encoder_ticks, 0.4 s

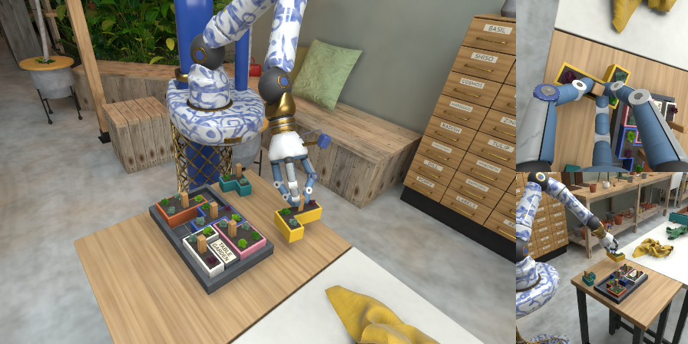R joints -49 42 -50 117 103 24 7, 604 76 111, 57 5 -82, 9 -100 1, 6, tips 0 -21 146, 5 3 146, -5 3 147. Torso joints 540. Base. Camera 1034 -193 522, -76 31 -57, 34 94 5
1485,2529,1474,3381,3216,2324,2125,6,0,-21,146,5,3,146,-5,3,147,540,0,0,2048

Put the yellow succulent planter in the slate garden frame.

1276,2492,1252,3461,2870,2264,2675,19,0,2,134,-20,-12,123,23,-14,121,540,0,0,2048
